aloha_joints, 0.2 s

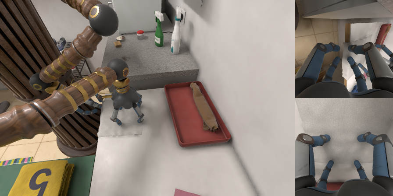R joints 38 74 -105 112 69 -82 7, 573 -85 839, 0 0 -100, 34 94 0, 120, tips 0 -70 179, 69 0 179, 0 70 179, -70 0 179. L joints -23 83 -129 119 59 -106 43, 362 -79 826, 64 29 -71, 16 86 49, 43, tips 0 31 179, 31 0 179, 0 -31 179, -31 0 179. Torso joints 348. Base. Camera 834 -444 1419, -26 62 -74, 94 33 -5
[-0.404, 1.449, -2.251, 2.082, 1.033, -1.842, 0.749, 0.22, 0.000, 0.031, 0.179, 0.031, 0.000, 0.179, 0.000, -0.031, 0.179, -0.031, 0.000, 0.179, 0.663, 1.293, -1.837, 1.953, 1.205, -1.435, 0.128, 0.61, 0.000, -0.070, 0.179, 0.069, 0.000, 0.179, 0.000, 0.070, 0.179, -0.070, 0.000, 0.179, 0.348, 0.000, 0.000, 0.000]

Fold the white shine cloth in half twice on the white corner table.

[-0.420, 1.442, -2.259, 2.067, 1.037, -1.861, 0.752, 0.23, 0.000, 0.033, 0.179, 0.032, 0.000, 0.179, 0.000, -0.033, 0.179, -0.032, 0.000, 0.179, 0.651, 1.293, -1.839, 1.938, 1.203, -1.436, 0.118, 0.61, 0.000, -0.069, 0.179, 0.069, 0.000, 0.180, 0.000, 0.070, 0.179, -0.071, 0.000, 0.180, 0.348, 0.000, 0.000, 0.000]
